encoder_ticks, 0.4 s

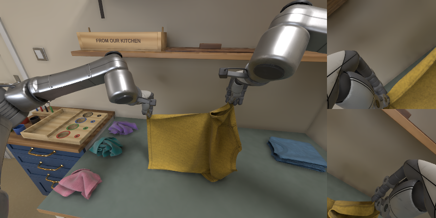R joints 105 61 -69 107 -112 83 -109, 623 -103 1161, 24 -1 -97, 97 -1 24, 0, tips 20 57 130, 28 65 137, 5 49 130, -11 53 131. L joints 76 71 -49 118 -121 81 -117, 614 207 1068, 24 0 -97, -97 0 -24, 0, tips 18 -48 131, 18 -63 135, 5 -59 134, -11 -56 131. Torso joints 646. Base. Head 14 29. Camera 144 23 1372, 85 22 -48, 25 -97 0
3241,2740,1262,3266,779,2991,812,0,20,57,130,28,65,137,5,49,130,-11,53,131,2908,2858,1492,3390,669,2968,718,0,18,-48,131,18,-63,135,5,-59,134,-11,-56,131,646,0,0,2048,2211,2374

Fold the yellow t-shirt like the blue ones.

3193,2713,1237,3222,721,2937,803,0,22,81,115,21,37,125,5,48,130,-11,53,131,2871,2818,1461,3328,605,2911,701,0,21,-77,115,21,-40,125,6,-50,130,-11,-57,131,646,0,0,2048,2209,2375
